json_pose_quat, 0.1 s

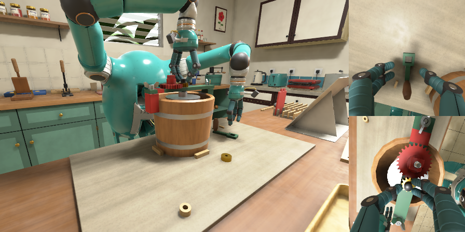R 437 -29 268, -1 -2 -100, -96 -27 1, 18, tips 0 -18 145, 12 17 146, -12 17 146. L 498 195 89, 0 -1 -100, 30 -96 1, 52, tips 0 35 146, 12 -34 147, -12 -34 146. Base. Camera 889 -399 296, -78 56 -28, 59 81 0
{"right": {"position": [0.437, -0.029, 0.268], "rotation": [0.010, 0.796, -0.605, 0.002], "gripper": 0.018, "thumb": [0.000, -0.018, 0.145], "index": [0.012, 0.017, 0.146], "middle": [-0.012, 0.017, 0.146]}, "left": {"position": [0.498, 0.195, 0.089], "rotation": [0.004, 0.989, 0.150, 0.001], "gripper": 0.052, "thumb": [0.000, 0.035, 0.146], "index": [0.012, -0.034, 0.147], "middle": [-0.012, -0.034, 0.146]}, "base": [0.000, 0.000, 0.000]}

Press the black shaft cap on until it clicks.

{"right": {"gripper": 0.028, "thumb": [0.000, -0.023, 0.145], "index": [0.012, 0.022, 0.146], "middle": [-0.012, 0.022, 0.146]}}
